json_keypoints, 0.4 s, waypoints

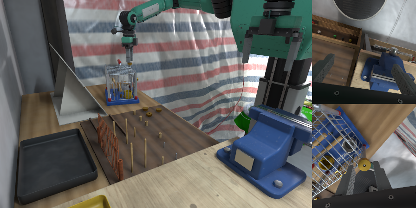R 369 -603 184, 0 0 -100, -74 -68 1, 34. L 323 100 283, 0 0 -100, 0 100 0, 110. Base. Camera 911 373 387, -55 -74 -39, -81 59 2
{"right": {"points": [369.5, -602.9, 303.8, 389.0, -584.9, 183.7, 348.9, -621.7, 184.0]}, "left": {"points": [323.7, 99.3, 402.6, 323.4, 164.6, 282.8, 323.4, 34.6, 282.5]}, "base": [0.0, 0.0, 0.000]}

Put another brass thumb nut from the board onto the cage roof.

{"right": {"points": [376.8, -542.7, 319.5, 389.4, -518.1, 199.3, 363.2, -568.3, 199.6]}, "left": {"points": [323.3, 100.2, 402.6, 323.1, 165.4, 282.7, 323.1, 35.4, 282.5]}, "base": [0.3, -0.2, 0.000]}
